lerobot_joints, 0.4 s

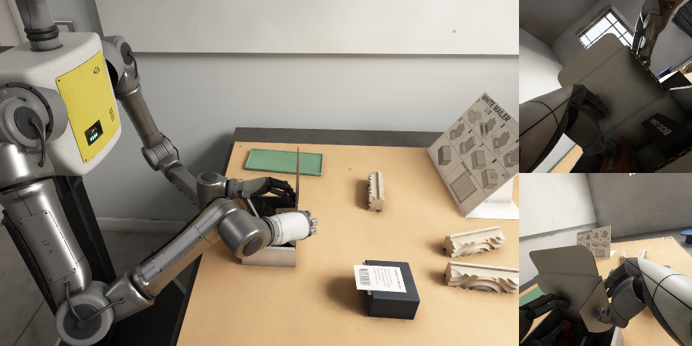R joints 18 27 -22 113 47 -53 46, 628 -91 165, 0 76 -66, 99 10 11, 28, tips 15 28 134, 25 71 135, 7 72 135, -11 72 131. L joints 6 13 -45 95 -70 -47 86, 597 52 88, 74 0 -67, -67 0 -74, 48, tips 14 -22 133, 25 -85 136, 7 -87 136, -11 -86 132. Torso joints 770. Base. Camera 617 -813 805, -8 82 -56, 100 9 -2
{"right_j1.pos": 18.4, "right_j2.pos": 27.3, "right_j3.pos": -22.1, "right_j4.pos": 112.7, "right_j5.pos": 46.8, "right_j6.pos": -53.2, "right_j7.pos": 45.9, "right_grip.pos": 27, "right_thumb_x.pos": 14.8, "right_thumb_y.pos": 27.7, "right_thumb_z.pos": 134.3, "right_index_x.pos": 24.7, "right_index_y.pos": 71.4, "right_index_z.pos": 135.2, "right_middle_x.pos": 6.6, "right_middle_y.pos": 72.1, "right_middle_z.pos": 135.2, "right_ring_x.pos": -11.3, "right_ring_y.pos": 72.3, "right_ring_z.pos": 131.2, "left_j1.pos": 6.3, "left_j2.pos": 12.6, "left_j3.pos": -45.3, "left_j4.pos": 94.5, "left_j5.pos": -70.3, "left_j6.pos": -47.2, "left_j7.pos": 85.8, "left_grip.pos": 46, "left_thumb_x.pos": 14.0, "left_thumb_y.pos": -22.2, "left_thumb_z.pos": 132.9, "left_index_x.pos": 25.3, "left_index_y.pos": -85.4, "left_index_z.pos": 135.7, "left_middle_x.pos": 6.8, "left_middle_y.pos": -86.9, "left_middle_z.pos": 135.8, "left_ring_x.pos": -11.0, "left_ring_y.pos": -85.8, "left_ring_z.pos": 131.6, "t1.pos": 770.1, "forward.pos": 0.0, "left.pos": 0.0, "turn_left.pos": 0.0}

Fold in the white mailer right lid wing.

{"right_j1.pos": 20.0, "right_j2.pos": 30.8, "right_j3.pos": -24.8, "right_j4.pos": 108.6, "right_j5.pos": 65.2, "right_j6.pos": -39.2, "right_j7.pos": 22.3, "right_grip.pos": 26, "right_thumb_x.pos": 14.3, "right_thumb_y.pos": 28.1, "right_thumb_z.pos": 134.2, "right_index_x.pos": 24.7, "right_index_y.pos": 70.9, "right_index_z.pos": 135.6, "right_middle_x.pos": 6.6, "right_middle_y.pos": 72.0, "right_middle_z.pos": 135.2, "right_ring_x.pos": -11.3, "right_ring_y.pos": 71.3, "right_ring_z.pos": 131.2, "left_j1.pos": 6.3, "left_j2.pos": 12.8, "left_j3.pos": -45.4, "left_j4.pos": 92.9, "left_j5.pos": -71.9, "left_j6.pos": -46.9, "left_j7.pos": 88.0, "left_grip.pos": 66, "left_thumb_x.pos": 11.2, "left_thumb_y.pos": -2.0, "left_thumb_z.pos": 131.2, "left_index_x.pos": 25.3, "left_index_y.pos": -84.8, "left_index_z.pos": 135.6, "left_middle_x.pos": 7.0, "left_middle_y.pos": -86.3, "left_middle_z.pos": 135.3, "left_ring_x.pos": -11.0, "left_ring_y.pos": -85.1, "left_ring_z.pos": 131.6, "t1.pos": 769.3, "forward.pos": 0.1, "left.pos": 0.1, "turn_left.pos": 0.0}
